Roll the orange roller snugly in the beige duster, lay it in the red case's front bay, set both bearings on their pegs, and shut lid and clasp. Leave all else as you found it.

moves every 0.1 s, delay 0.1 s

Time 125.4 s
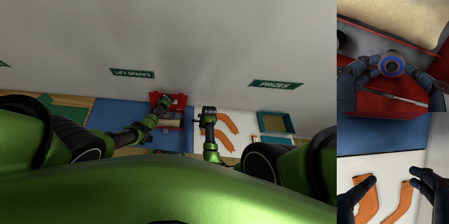C567 R564717324504593536503464593058t500462645i512537647m488537646e554650235 L481736351500600500401500484038t500527645i512471646m488473646e461645284

Lt500493499i500509498m500506499
Lt500498500i500503500m500502500
Lt500501500i500499500m500499500
Lt500502500i500498500m500498500
Lt500503500i500497500m500497500
Lt500505500i500496500m500496500
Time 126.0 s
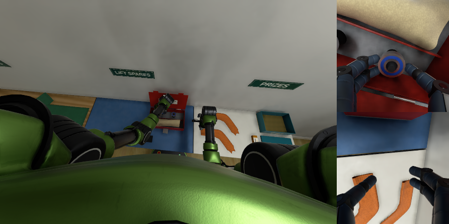C567 R564717324504593536503464593058t500462645i512537647m488537646e554650235 L481735351500600500401500484043t500529645i512468647m488471646e461645284

L500500499t500507500i500494500m500494500
Li500497500
Lt500504500m500496500
hold
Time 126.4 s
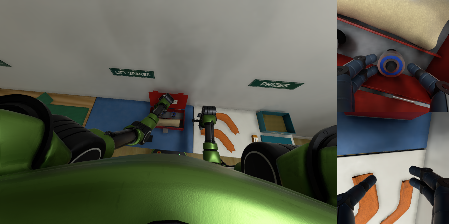C567 R564717324504593536503464593058t500462645i512537647m488537646e554650235 L481736351500600500401500484054t500536645i512464647m488465646e461645284

hold
hold
L499496499
L499482499
L501469499501498499500
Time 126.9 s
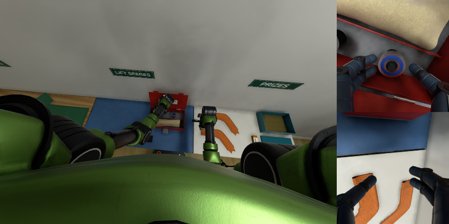C567 R564717324504593536503464593058t500462645i512537647m488537646e554650235 L481734351500600500401500484056t500537645i512464647m488464646e461645283

L506463496504494497500
L512465492506488494500
L518470489509484492500
L521472489510482491500
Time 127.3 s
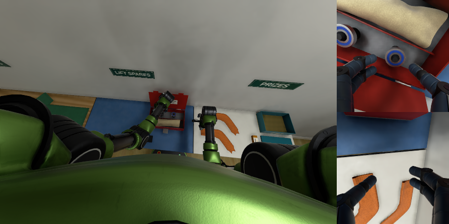C567 R564717324504593536503464593058t500462645i512537647m488537646e554650235 L485723349505600507404507474056t500537645i512464647m488464646e458648277

L524472491510481490500
L525472493510481489500
L524474497510481489500
L523475500510480489500
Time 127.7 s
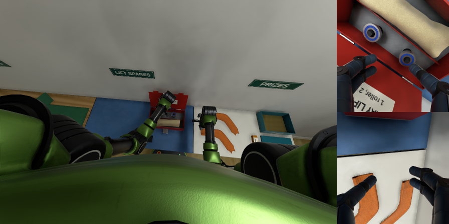C567 R564717324504593536503464593058t500462645i512537647m488537646e554650235 L492715348513597519412520458056t500537645i512464647m488464646e456649272

L522476503510480489500
L523475505510480489500
L524473506509480489500
L524473505509480489500
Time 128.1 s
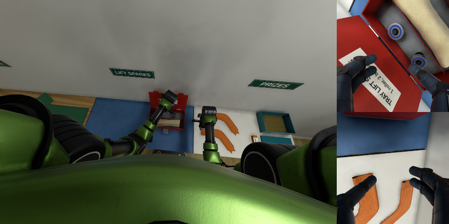C567 R564717324504593536503464593058t500462645i512537647m488537646e554650235 L501705350518592535429537440056t500537645i512464647m488464646e455649269

L523473504508480490500
L521474504508479490500
L519475504507479490500
L519476505507478491500
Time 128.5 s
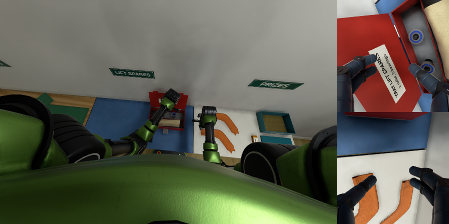C567 R564717324504593536503464593058t500462645i512537647m488537646e554650235 L508697352518586548450550430056t500537645i512464647m488464646e455649268

L521473508506478492500
L525470512506478492500
L527469517506478492500
L526471520507479492500
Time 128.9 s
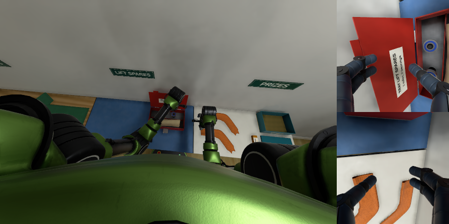C567 R564717324504593536503464593058t500462645i512537647m488537646e554650235 L516687356512580558474559424056t500537645i512464647m488464646e459648272

L522476519506482493500
L517481516506486494500
L510488509
hold
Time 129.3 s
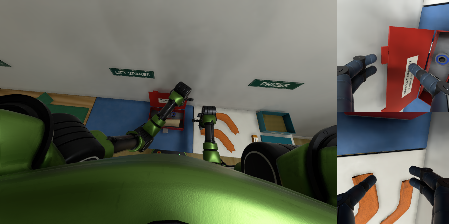C567 R564717324504593536503464593058t500462645i512537647m488537646e554650235 L522681362507576565492565425056t500537645i512464647m488464646e464647276

hold
hold
hold
L499500502t500499501i500501500m500501501
L501503511t500491501i500509500m500509501
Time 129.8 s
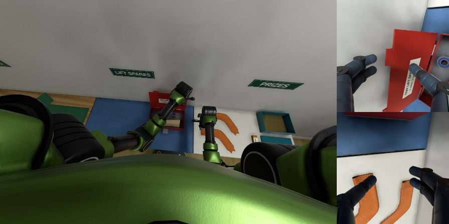C567 R564717324504593536503464593058t500462645i512537647m488537646e554650235 L523680362507575565492566425056t500537645i512464647m488464646e464646276

L502508521t500498500i500502500m500502500
L502514522t500493498i500506499m500506499
L501518516t500495500i500505500m500506500
L499518504m500505500
